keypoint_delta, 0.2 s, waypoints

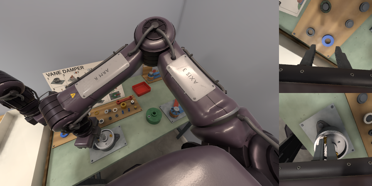R -207 479 147, 0 100 0, -3 0 100, 5. L -440 465 220, 1 100 0, 86 -1 -51, 45. Base. Camera 569, 0 72 69, 100 0 0

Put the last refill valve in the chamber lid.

R500502500499501505499501495 L500500500 B500500500
